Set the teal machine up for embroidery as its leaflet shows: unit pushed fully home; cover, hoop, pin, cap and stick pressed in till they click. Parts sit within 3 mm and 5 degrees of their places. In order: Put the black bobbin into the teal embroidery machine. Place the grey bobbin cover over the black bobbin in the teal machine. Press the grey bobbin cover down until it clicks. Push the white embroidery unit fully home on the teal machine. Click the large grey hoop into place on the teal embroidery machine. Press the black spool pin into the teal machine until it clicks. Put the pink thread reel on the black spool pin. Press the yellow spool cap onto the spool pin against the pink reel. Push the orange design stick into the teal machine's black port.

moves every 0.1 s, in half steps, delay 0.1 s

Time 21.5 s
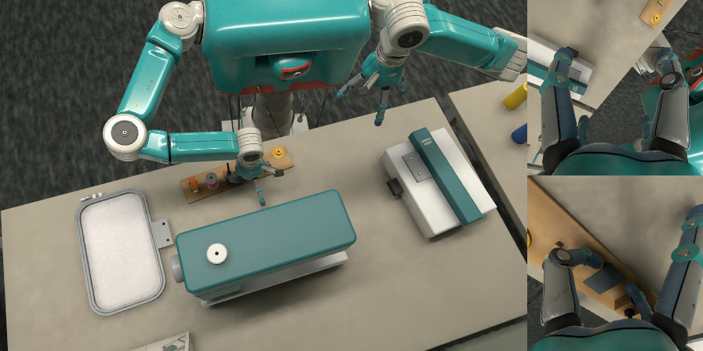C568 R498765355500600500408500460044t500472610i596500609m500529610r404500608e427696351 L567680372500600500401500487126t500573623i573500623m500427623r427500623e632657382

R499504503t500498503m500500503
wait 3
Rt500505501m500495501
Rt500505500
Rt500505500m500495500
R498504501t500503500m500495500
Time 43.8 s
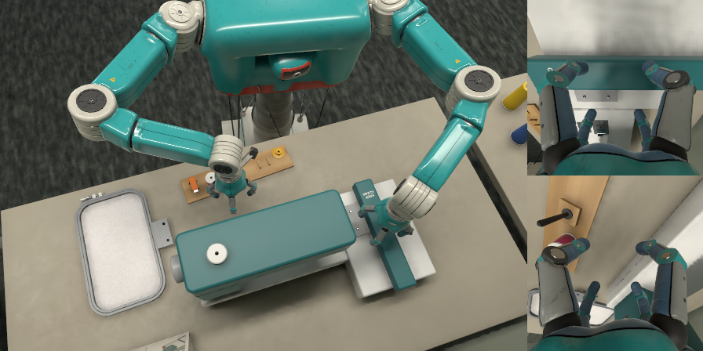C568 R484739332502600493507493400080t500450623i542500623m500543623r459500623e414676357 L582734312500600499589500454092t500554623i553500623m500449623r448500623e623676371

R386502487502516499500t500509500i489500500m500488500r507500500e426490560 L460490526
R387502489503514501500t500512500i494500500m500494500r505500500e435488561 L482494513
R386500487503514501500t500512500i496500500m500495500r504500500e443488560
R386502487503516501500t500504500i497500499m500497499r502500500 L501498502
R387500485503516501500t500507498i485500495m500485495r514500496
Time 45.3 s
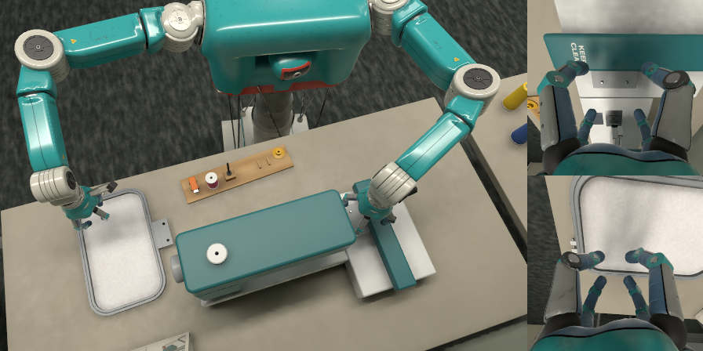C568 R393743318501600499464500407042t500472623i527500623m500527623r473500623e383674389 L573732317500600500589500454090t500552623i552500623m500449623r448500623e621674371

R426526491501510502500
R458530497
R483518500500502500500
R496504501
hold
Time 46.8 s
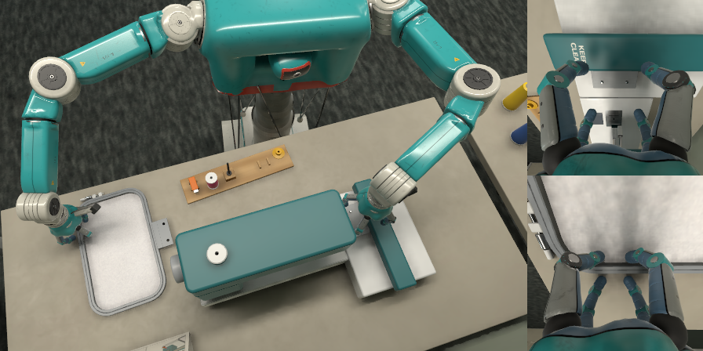C568 R379763313500600500456500410042t500472623i527500623m500527623r473500623e386684381 L573732317500600500589500454090t500552623i552500623m500449623r448500623e621674371

hold
hold
Rt500504500i497500500m500496500r504500500
Rt500505500i496500500m500495500r505500500
Rm500495500r505500500
Rt500506500i496500500m500495500r505500500
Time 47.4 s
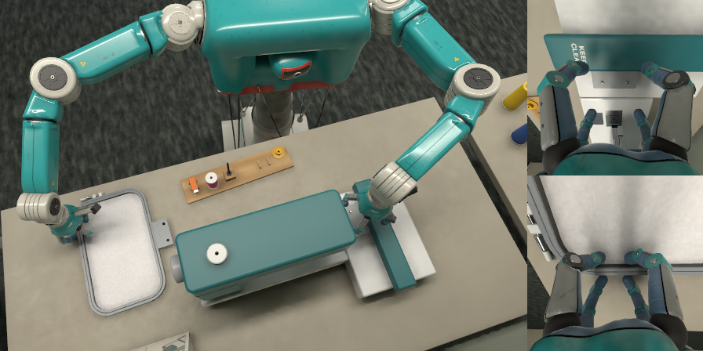C568 R379763313500600500456500410035t500475623i524500623m500523623r476500623e387685381 L573732317500600500589500454090t500552623i552500623m500449623r448500623e621674371

Rt500506500i496500500m500495500r505500500
Ri496500501m500497500r501500500
R500504500t500507499i496500500m500500499
Rt500507499i495500500
Rt500507499i494500499
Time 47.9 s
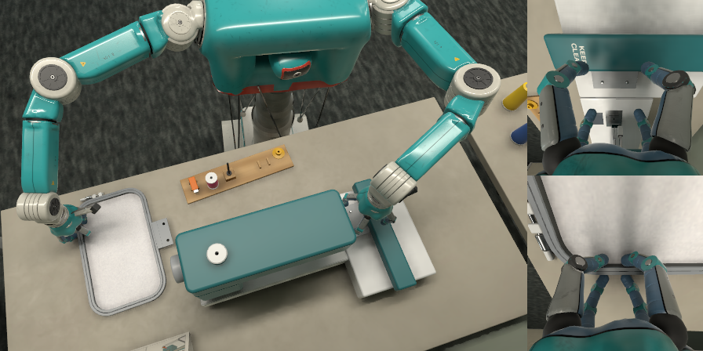C568 R379763313500600500456500410028t500480624i520500623m500522623r478500624e387685381 L573732317500600500589500454090t500552623i552500623m500449623r448500623e621674371

Rt500505500i495500500
Rt500505500i495500500
Rt500505500i496500500
Rt500506500i495500500
Rt500502499i498500499r504500499
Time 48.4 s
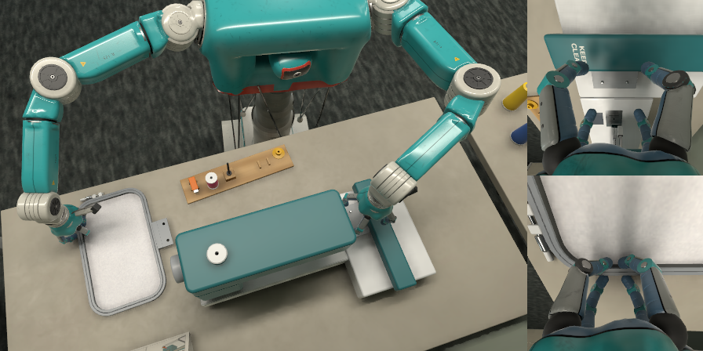C568 R379763313500600500456500410023t500486624i515500623m500523623r477500624e387685381 L573732318500600500589500454090t500552623i552500623m500449623r448500623e621674371

Rt500513492i483500490m500482492r520500490
Rt500523484i470500477m500467480r534500478
Rt500528478i463500466m500461470r540500468
Ri464500467m500463471r539500469
Rt500526480i464500468
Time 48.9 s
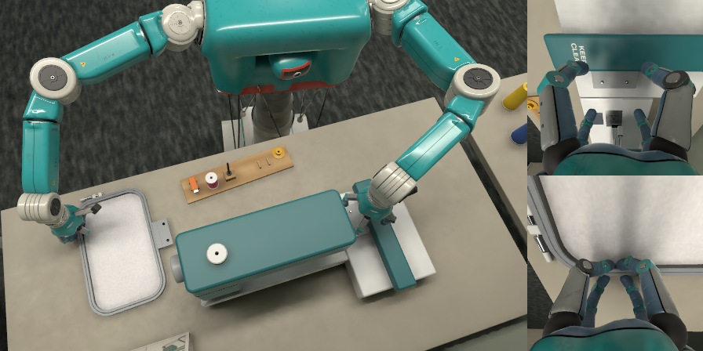C568 R379764313500600500456500410017t500489622i512500622m500520622r480500623e387685381 L573732317500600500589500454090t500552623i552500623m500449623r448500623e621674371

hold
hold
R498482501
R498464501
R501448502
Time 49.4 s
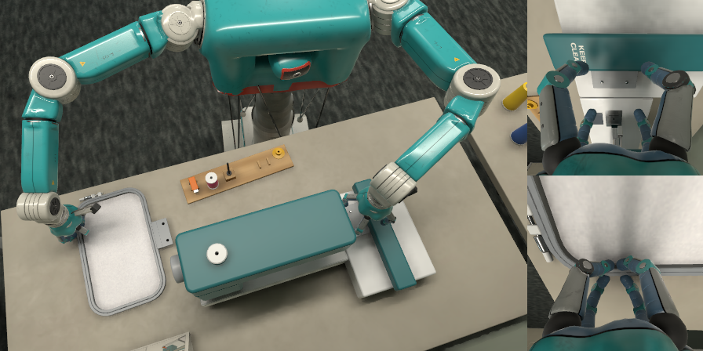C568 R379761313499600500456500410017t500489622i512500622m500520622r480500622e386683382 L573732317500600500589500454090t500552623i552500623m500449623r448500623e621674371

R503444501
R501448502
R501458502
R501474502
R501488502
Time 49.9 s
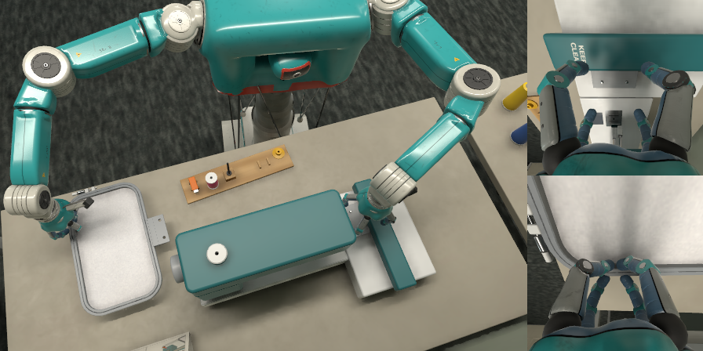C568 R379750313499600500456500410017t500489622i512500622m500520622r480500622e385679384 L573732317500600500589500454090t500552623i552500623m500449623r448500623e621674371

hold
hold
R503490518499498498500 L501496502t500496500i495500500m500505500r504500500
R506482538499496498500 Lt500489500i487500500m500513500r512500500
R511474562499492498500t500525481r539501471 L501492502t500489500r512500500
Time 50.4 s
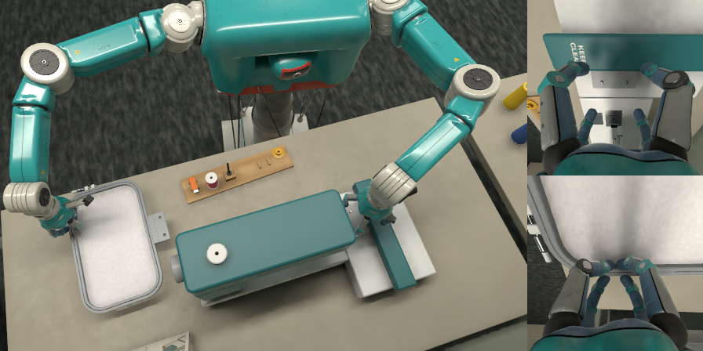C568 R379749316499600501457500410017t500489622i512500622m500520622r480500622e385678385 L573732317500600500589500454086t500550623i550500623m500451623r450500623e621674371

R517468579501490497500 Lt500492500i488500500m500512500r512500500
R526464591501488497500 L500494500t500496500i495500500m500505500r505500500
R538462595504488499500 Lt500496500i495500500m500504500r505500500
R555460590504488499500 Lt500498500i499500500m500501500r501500500
R569460581503488497500 L501496502t500492498i488500497m500512497r513500497
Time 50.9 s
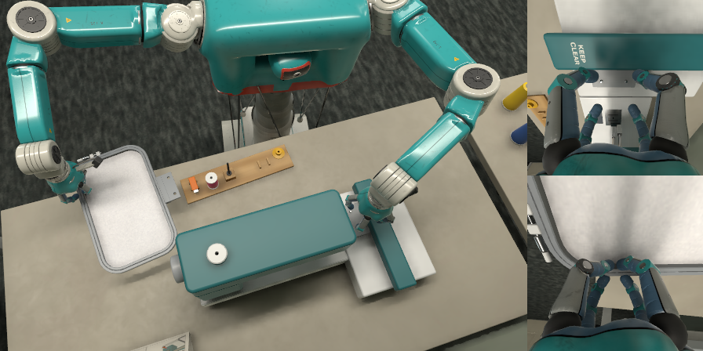C568 R386741338498600502466501406017t500489622i512500622m500520622r480500622e378668404 L573732317500600500589500454062t500538623i537500623m500463623r463500623e621674371

R584464569503488497500 Lt500497500i498500500m500501500r502500500
R593468559503488497500 Lt500492499i489500498m500510498r511500498
R600472550504488499500 Lt500501501i504500501m500496501r496500501
R602476545502490499500 Lt500502501i504500501m500496501
R606478537502492499500i464501467m500463470r539501470
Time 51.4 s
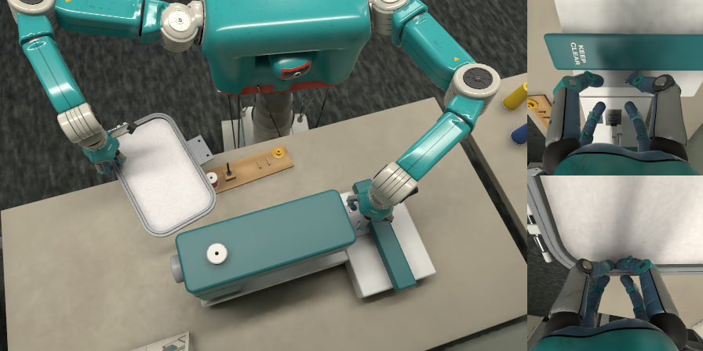C568 R409733355497600504477503403017t500489622i512500622m500520622r480500622e378662416 L573731317500600500589500454050t500532623i531500622m500469622r469500622e621674371

R606480533503494497500
R611482527503496497500
R610486520502498499500i464501467r538501470e518512418
R611488516502502499500i464501467r538501470
R612486513502504499500i464501467r538501470
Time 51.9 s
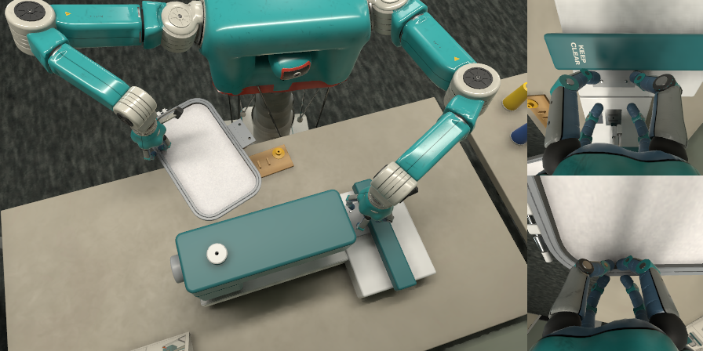C568 R441729363496600506480505402017t500489622i512500622m500520622r480500622e382665397 L573732317500600500589500454056t500535623i535500623m500465623r465500623e621674371

R614492513502506499500i464501467r539501470
R613496511502508499500i464501467r538501471
R613504515499512498500i464501467r538501471e583512392
R610512520497516497500i464501467r539501471e587512403
R604524527494520496500t500525482i464501467r539501470e590516415 L499496503
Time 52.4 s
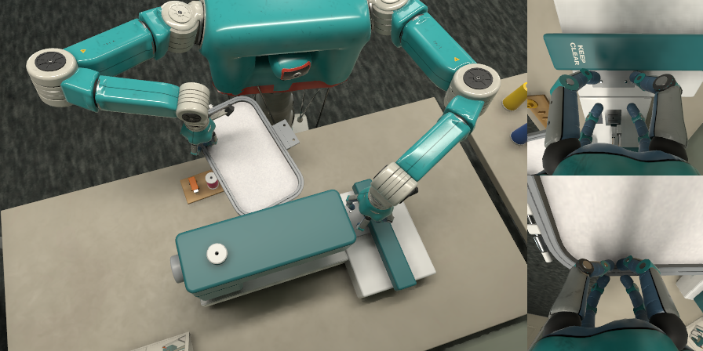C568 R468729367495600507473505404017t500489622i512500622m500520622r480500622e396668372 L573732317500600500589500454056t500535623i535500623m500465623r465500623e621674371

R596534532493522494500i464501467r539501471e595522428
R581540534493522494500i464501467r539501471e585526442
R564540529495520493500i464501467r539501471
R542534521496514495500i464501467r538501471
R524526512496510495500i464501467r538502471
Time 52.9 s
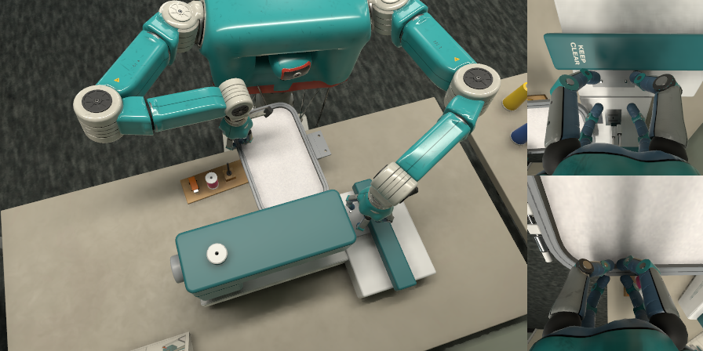C568 R490740374498600503456502410017t500489622i512500622m500520622r480500622e420674354 L573731317500600500589500454056t500535623i535500623m500465623r465500623e621674371

R511512507i464501467r538502471
Ri464501467r538502471
R501496502i464501467r538502471
Ri464501467r538502471
R502496499i464502467r538502471
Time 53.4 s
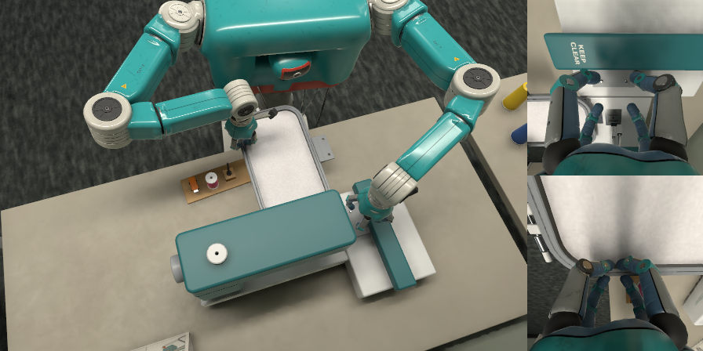C568 R492743375499600502453501412017t500489622i512500622m500520622r480500622e425678352 L573732317500600500589500454056t500535623i535500623m500465623r465500623e621674371

R506494487501500497500i464502467r538502471
R512494474504500499500i464502467r538502471
R515494460i464502467r538502471
R517496453501502497500i464502466m499462469r538502471
R517496444i464502466m499462469r538502471
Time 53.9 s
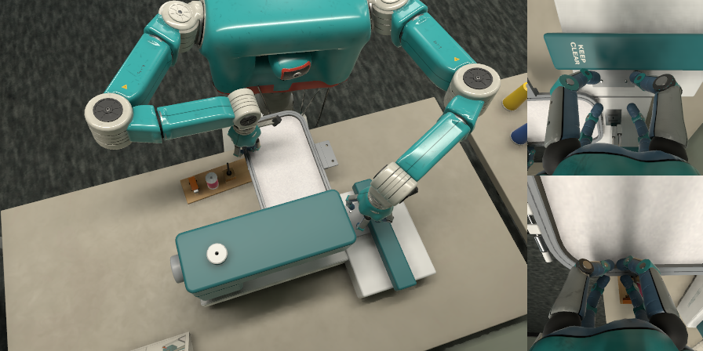C568 R495742369499600504453503412017t500489622i512500622m500520622r480500622e425678352 L573732317500600500589500454056t500535623i535500623m500465623r465500623e621674371

R518496440t500524482i464502466m499462469r538502471
R519496437i464502466m499463469r538502471
R519496437i464502466m499462469r538502471
R518496435499500498500i464502466m499462469r538502471
R518496435i464502466m499462469r538502471e523498493
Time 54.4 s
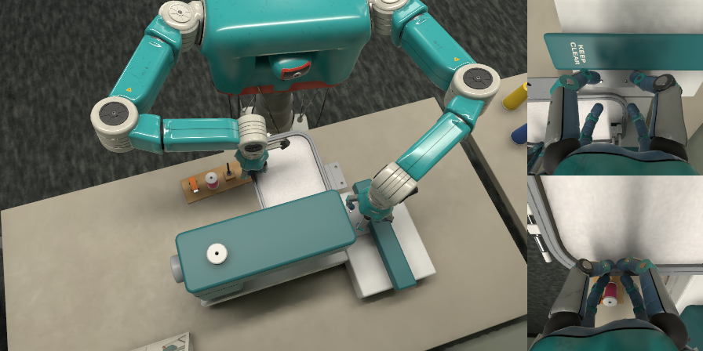C568 R500742352500600505452504412017t500489622i512500622m500520622r480500622e428679350 L573732317500600500589500454056t500535623i535500623m500465623r465500623e621674371

R517496438i464502466m499462469r538502471
R518496440i464502466m499462469r538502471
R517498442i464502466m499462469r538502471
R516498445495500498500i464502466m499462469r538502471
R515500449i464502466m499462469r538502471
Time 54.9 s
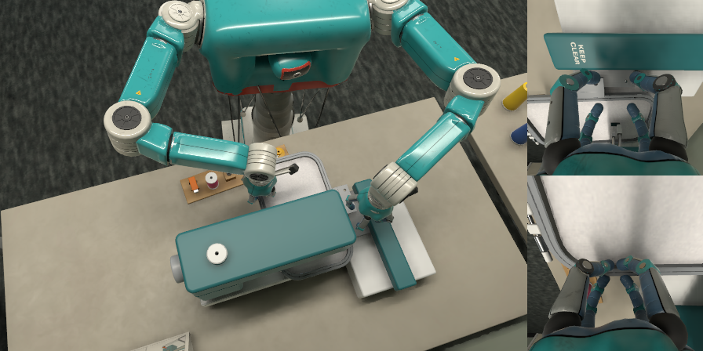C568 R506743335500600505452504412017t500489622i512500622m500520622r480500622e434680349 L573732317500600500589500454056t500535623i535500623m500465623r465500623e621674371

R514500452495500498500i464502466m499462469r538502471
R513500455495500498500i464502466m499462469r538502471
R512500459495500498500i464502466m499462469r538502471
R506498476i464502466m499462469r538502471
Ri464502466m499462469r538502471
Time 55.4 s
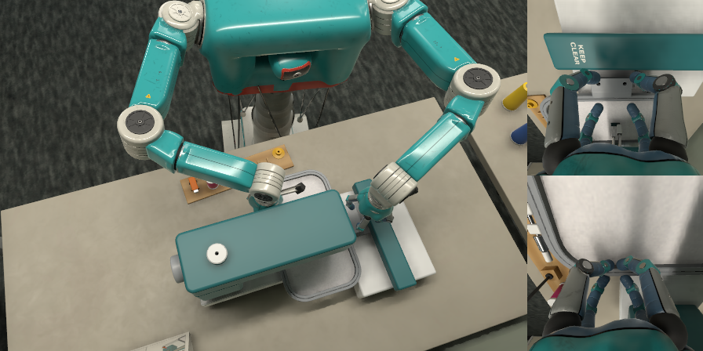C568 R509744323501600502452502412017t500489622i512500622m500520622r480500622e441682347 L573732317500600500589500454056t500535623i535500623m500465623r465500623e621674371

R501496502i464502466m499462469r538502471
R501496502i464502466m499462469r538502471
Rt500524483i464502466m499462469r538502471 L499498503
R499500503497500497500i464502466m499462469r538502471 L489508500
R499504503495500498500i464502466m499462469r538502471 L480516497
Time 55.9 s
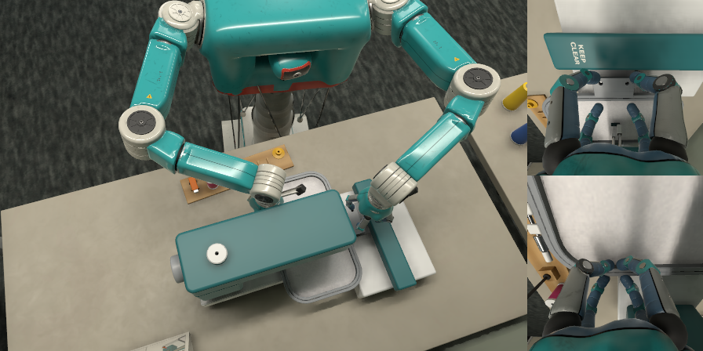C568 R509744322501600501452502412017t500489622i512500622m500520622r480500622e441682347 L573732317500600500589500454056t500535623i535500623m500465623r465500623e621674371

R497508503495500498500i464502466m499462469r538502471 L474522495
R499506503i464502466m499462469r538502471 L474522495
R501502502i464502466m499462468r538502471 L475522497
Ri464502466m499462468r538502471 L478520498
Ri464502466m499462468r538502471 L485520499
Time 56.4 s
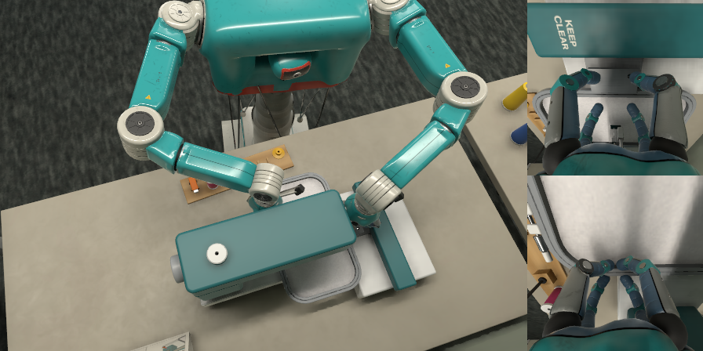C568 R509746322501600499452500412017t500489622i512500622m500520622r480500622e440683347 L566738315500600500589500454056t500535623i535500623m500465623r465500623e615677368

R501496502i464502466m499462468r538503471 L492518501
Ri464502466m499462468r538503471 L496516501
Ri464502466m499462468r538503471 L501516502
Ri464502466m499462468r538503471 L501516502
Ri464502466m499462468r538503471 L501514502
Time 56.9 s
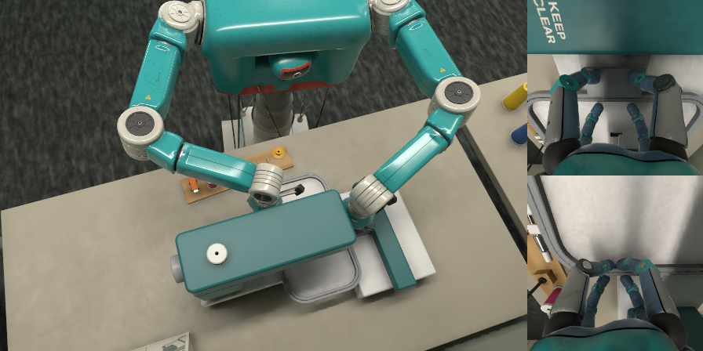C568 R509746322501600499452500412017t500489622i512500622m500520622r480500622e440683347 L565744315501600500589499454056t500535623i535500623m500465623r465500623e613680367

Ri464502466m499462468r538503471
Ri464502465m499462467r538503471 L501508502501500502500t500501500
Ri464502466m499462468r538503471
Ri464502466m499462468r538503471
R503492501500500500500t500518488i470502476m499469478r531502480 L501504504
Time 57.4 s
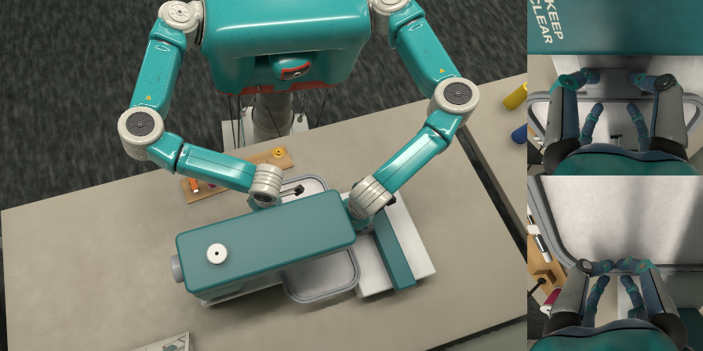C568 R509747323501600499452500412017t500489622i512500622m500520622r480500622e440683347 L565744315501600500589499454056t500535623i535500623m500465623r465500623e613681367

Rt500507497i488501494m500488495r512501496 L506488504
R501494502t500499500i501500500m500501500r499500500 L510468505i501500501
Rt500498500i502500500m500502500r498500500 L514440510
R501492502t500497500i503500500m500503500r497500500 L513432518
R500476504t500497499i504500499m500503499r497500499 L500456539i499500500
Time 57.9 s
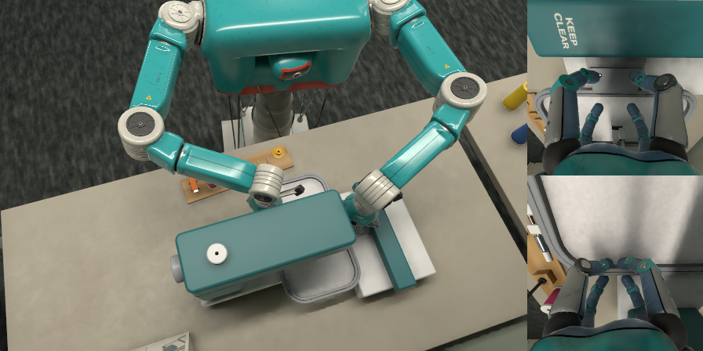C568 R509747322501600499452500412023t500486623i514500623m500522623r477500623e440683347 L567736316500600500589500454057t500535623i536500623m500465623r465500623e615678368

R495460508t500484500i516500500m500513500r488500500 L483492558
R471472519500502500500m500511501r489500500 L479506553
R447496531501506502500m500506501r494500500 L486504537
R428524536501508502500m500499500r501500500 L491500521
R424542535501510502500 L497498508
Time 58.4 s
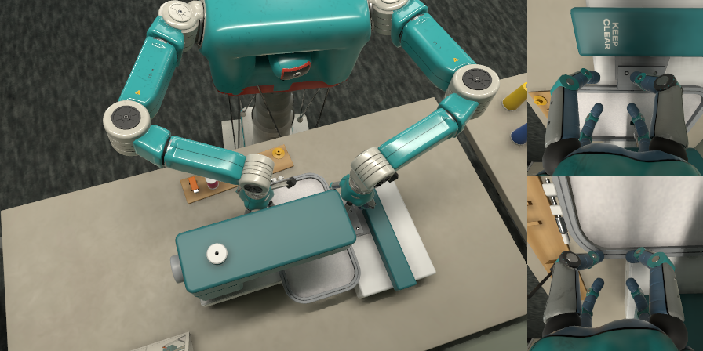C568 R499744328501600499449500414049t500470623i529500623m500532623r467500623e430681350 L563735327500600500589500454057t500535623i535500623m500465623r465500623e620674371

R424554524503510501500m500498500
R432554513503508501500
R448544503501506502500
R465530498500506500500
R482514498
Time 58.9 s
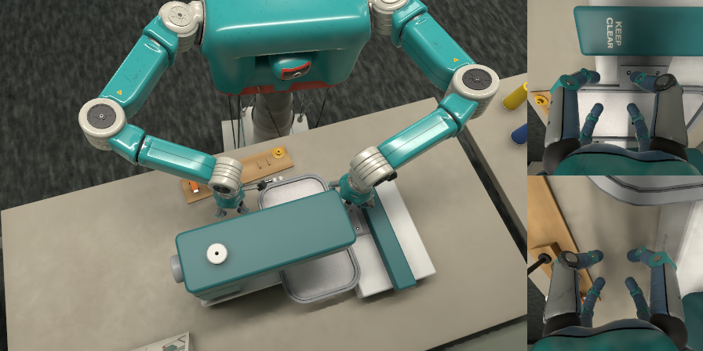C568 R484756330500600500444500417047t500470623i530500623m500531623r470500623e418686354 L563735327500600500589500454057t500535623i535500623m500465623r465500623e620674371

R494504500
hold
hold
hold
R500490500 L501492502
R500482500e503488501 L501482502e498486501
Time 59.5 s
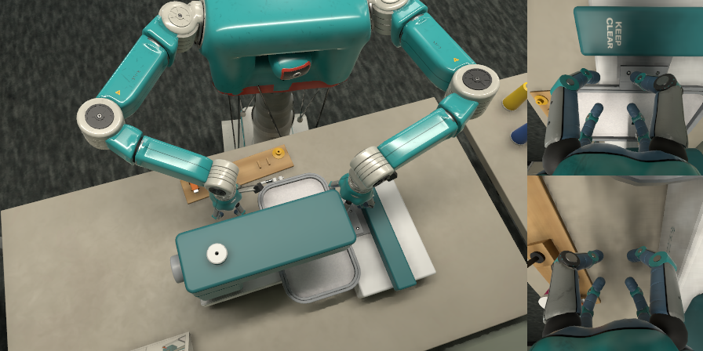C568 R483757330500600500443500418047t500470623i530500623m500530623r470500623e416687355 L563735327500600500589500454057t500535623i535500623m500465623r465500623e620674371

R501472502498500501500e501480502 L501470502e498474501
R501462502e501476504 L499462503e497470503
R499456503e500472504 L499458503e497468503
R500446500e500464504 L500446500e497458503
R500450504e500464504 L499450503e497460503
